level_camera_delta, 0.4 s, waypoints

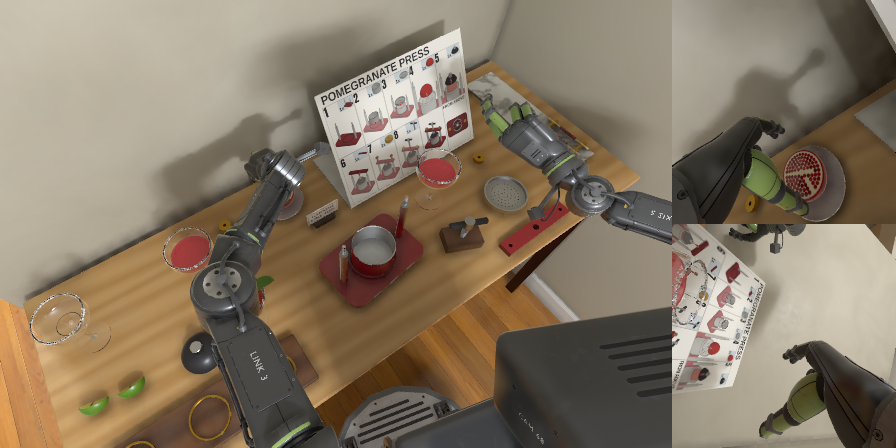R 335 611 605, 3 8 100, -93 -35 6, 96, tips 15 -10 124, 23 103 125, 6 105 125, -10 40 66, -22 39 60. L -170 827 602, -5 99 9, 57 11 -82, 96, tips 15 12 123, 24 -106 124, 6 -107 125, -10 -40 66, -22 -39 59. Base. Camera 915, -2 87 50, 100 2 0

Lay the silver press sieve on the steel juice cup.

R512540491481515520462t500523501i500477500m500479500r500500500l500500500 L500500500t501500500m500500500r500500499l500500500 B500500500
